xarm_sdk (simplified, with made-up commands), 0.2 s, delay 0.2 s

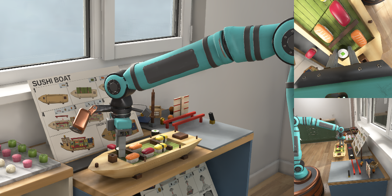R 644 257 60, 0 0 -100, -92 40 0, 30. Camera -448 1062 596, 74 -62 -25, -64 -77 2
arm.set_servo_cartesian([643.7, 257.1, 60.1, -180.0, -0.1, -113.7])
arm.set_gripper_position(235)

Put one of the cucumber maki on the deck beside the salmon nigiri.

arm.set_servo_cartesian([643.5, 256.7, 56.9, -179.9, -0.1, -113.7])
arm.set_gripper_position(327)
